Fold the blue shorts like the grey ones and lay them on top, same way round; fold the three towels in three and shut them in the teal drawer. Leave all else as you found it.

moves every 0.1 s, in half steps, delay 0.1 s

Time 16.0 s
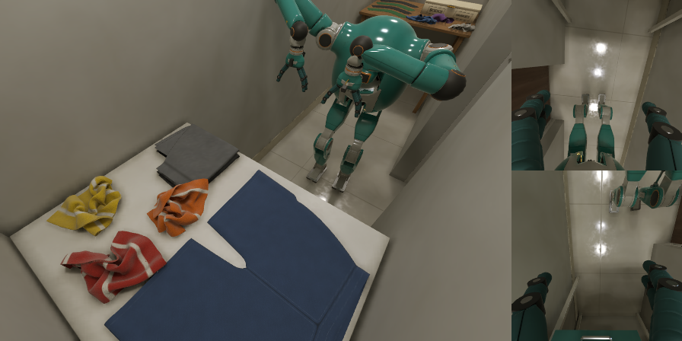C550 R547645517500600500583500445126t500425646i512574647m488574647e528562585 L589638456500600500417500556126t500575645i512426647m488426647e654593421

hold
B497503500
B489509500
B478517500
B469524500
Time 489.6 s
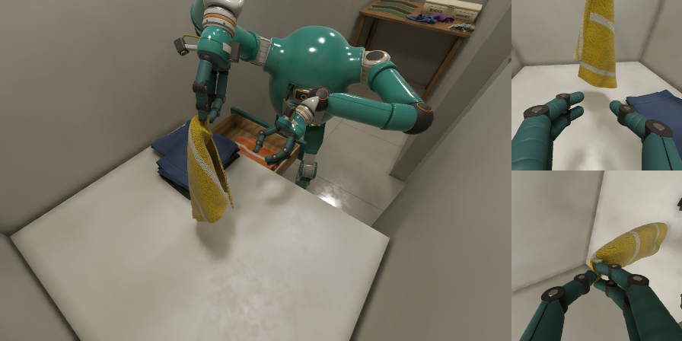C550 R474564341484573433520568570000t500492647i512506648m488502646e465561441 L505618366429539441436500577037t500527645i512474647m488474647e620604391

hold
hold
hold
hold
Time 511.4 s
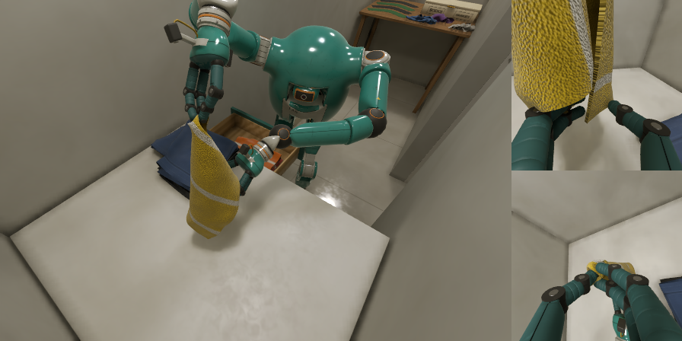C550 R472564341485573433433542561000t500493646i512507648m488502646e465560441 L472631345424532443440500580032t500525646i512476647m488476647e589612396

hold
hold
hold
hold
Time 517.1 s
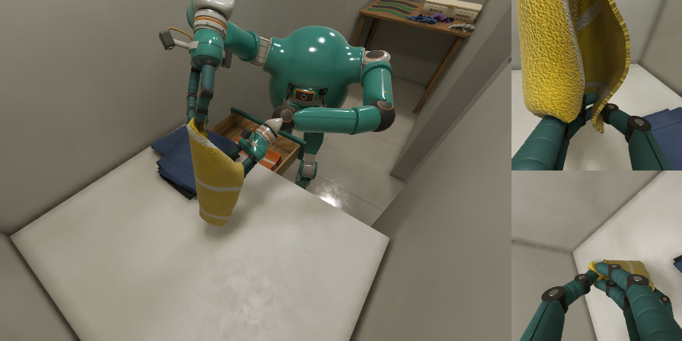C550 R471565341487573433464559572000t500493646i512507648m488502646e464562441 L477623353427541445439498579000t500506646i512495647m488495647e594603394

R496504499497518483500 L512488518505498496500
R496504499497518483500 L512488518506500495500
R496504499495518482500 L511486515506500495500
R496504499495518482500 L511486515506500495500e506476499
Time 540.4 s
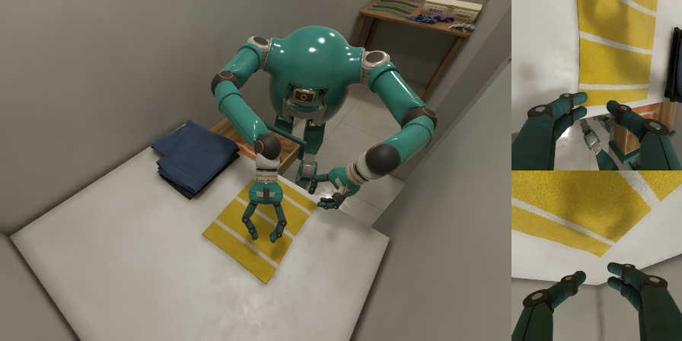C550 R504643318497574433600499496031t500476645i512523646m488523647e474598424 L548648350459590515429458556027t500523645i512479646m488479646e626608392

hold
R500500500
R499500502502500501500t500495500i500504500m500505500 Lt500505500i500495500m500495500
R499500512505496503500t500494500i500506500m500506500 L496500499501494498500t500507500i500492500m500492500
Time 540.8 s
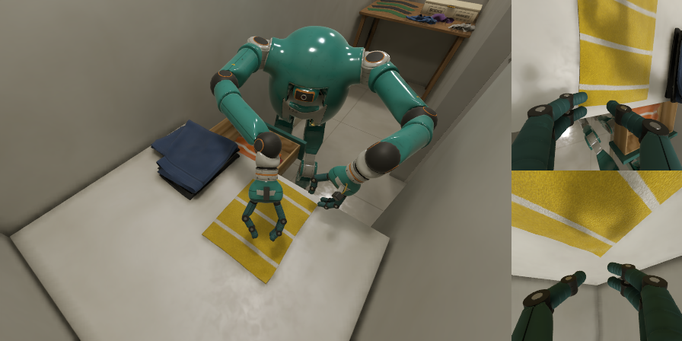C550 R504643318497574433600500496031t500476645i512523646m488523647e474598424 L548648350459590515429458556027t500523645i512479646m488479646e625608392

R500500522507492505500 L491502496503486495500m500493500
R496500527509492504500 L489502495503484492500t500504500
R495502528511492505500 L489502495503484492500
R500502529510490507500e484486509 L488502497502482494500
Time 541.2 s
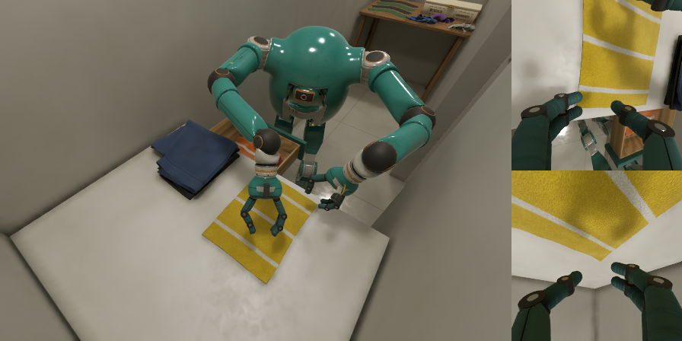C550 R504643323498578437600504502042t500470645i512529647m488529647e470597425 L546648349462591513422460548042t500530645i512471646m488471646e623607392

R499502530510488507500e484484509 L486502495502480494500e487488498
R497502532513488506500 L486502495503480492500
R496504531513490506500 L486502495504480491500
R497506532513488506500 L487508494504480491500
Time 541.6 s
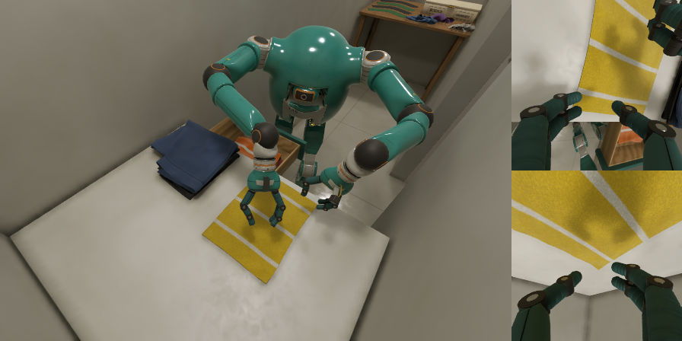C550 R503644330499583444599508511042t500470645i512529647m488529647e467594427 L543648348465593510414464535042t500530645i512471646m488471646e619604391

R499504530514488507500 L486504495503478492500
R499504530513488509500 L488502497503478492500
R497504532513488509500 L488504497504478491500
R497504532514488507500 L486506495504476491500
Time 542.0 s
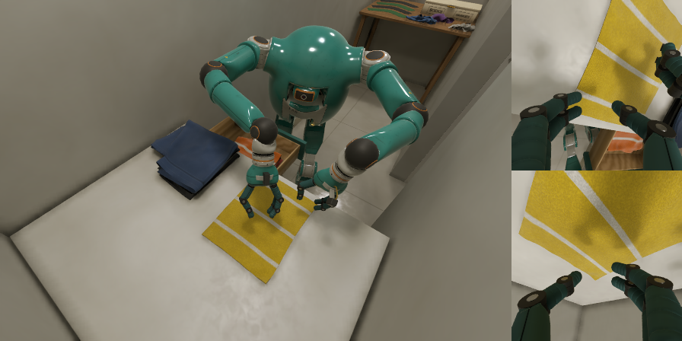C550 R503645337499588452597513521042t500470645i512529647m488529647e465592429 L541649347470595507407469519042t500530645i512471646m488471646e614603391

R499506530514486507500 L486504495504476491500
R497506529514486507500 L488506497502478489500
R497506529513488509500 L488506497502478489500
R500506529514486507500 L488504497503476492500
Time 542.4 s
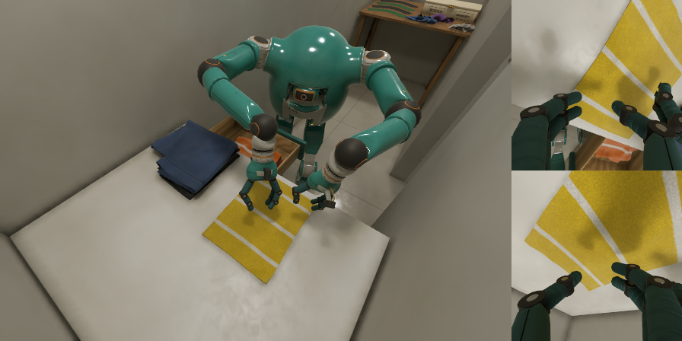C550 R502646344498592461593516533042t500470645i512529647m488529647e464591429 L538651346476597505403476502042t500530645i512471646m488471646e608602392

R498506528513486506500 L489506498503476492500
R496506527512486503500 L489506498503476492500
R496508527512486503500 L488506499502476494500
R496510527512488501500 L491506499502474494500
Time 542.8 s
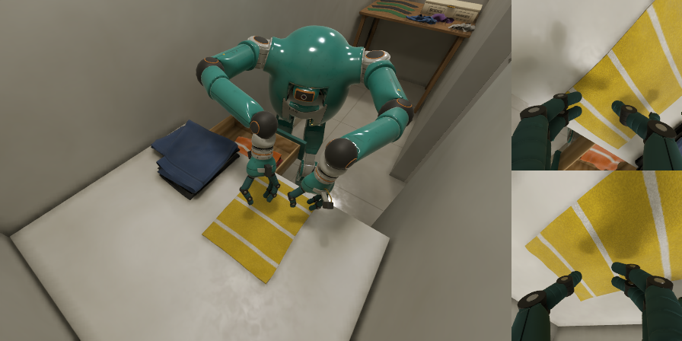C550 R502648351498595470588516544042t500470645i512529647m488529647e462591430 L536652345481598503403482483042t500530645i512471646m488471646e603601392

R497510525512486501500 L491508499500474493500
R499508523511486502500 L489508498500476493500
R499508523511486502500 L491508499502476494500
R499510523512488501500 L491508499502476494500
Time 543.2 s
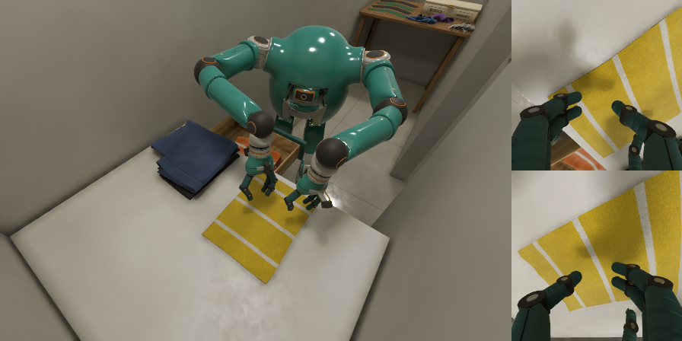C550 R501650356500597477583513554042t500470645i512529647m488529647e460591431 L534654345486599500407487464042t500530645i512471646m488471646e598601393

R497510522512488501500 L491508499502476494500
R498510521511488502500 L491508499502478494500
R499510519511488502500 L493508500502478494500
R499512519509488501500 L493508500502478494500
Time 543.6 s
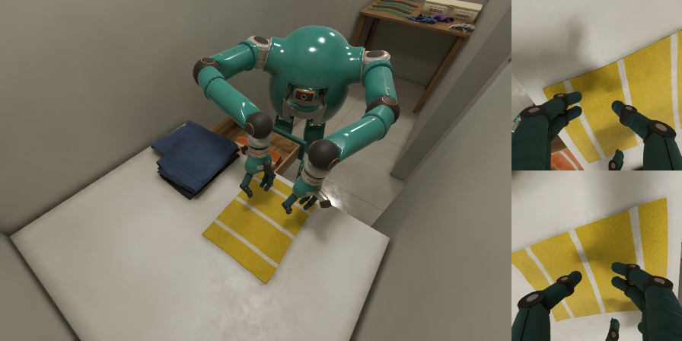C550 R501652362500599486577509563042t500470645i512529647m488529647e460592431 L532655345491600500415492448042t500530645i512471646m488471646e593601395

R498512518509488501500 L494508498502478494500
R498510518509488501500 L493508500502480494500
R499510516509488501500 L496508499501480496500
R498510513509490501500 L496508499501482496500
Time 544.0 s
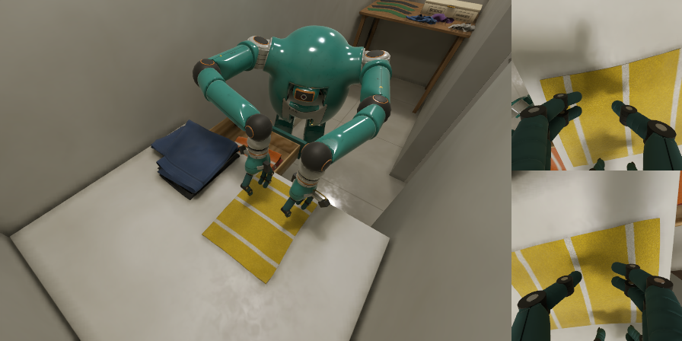C550 R500654366501600492571505571042t500470645i512529647m488529647e459593432 L531657345495600500424496435042t500530645i512471646m488471646e587601396

R499510512509490501500 L496508499501482496500
R499510512509490501500 L494508501501482496500
R498510511507492500500 L496506502501484496500
R500506507504496501500 L497504501
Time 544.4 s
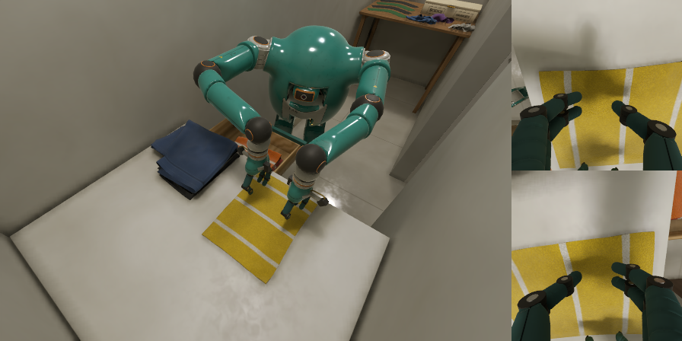C550 R500657368500600499565501576042t500470645i512529647m488529647e460595431 L530659345498600500434499425042t500530645i512471646m488471646e583602398

L500502500499498497500
L500500500
L500500500500500500500
hold
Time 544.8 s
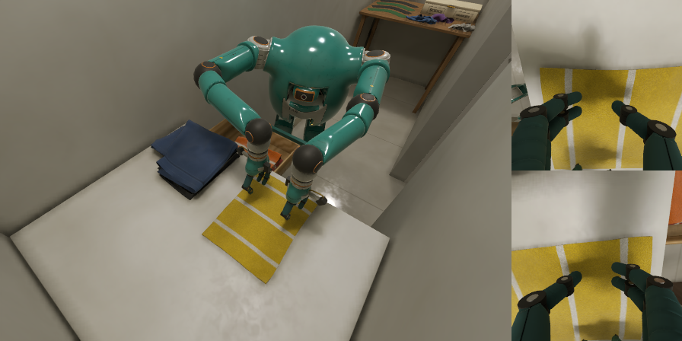C550 R500657369500600500564500577042t500470645i512529647m488529647e460595431 L530659345500600500436500423042t500530645i512471646m488471646e581602399

R501506498 L499506497
R499512497 L498512499
R498518499500498500500 L498516499
R500518500 L499516497500498500500
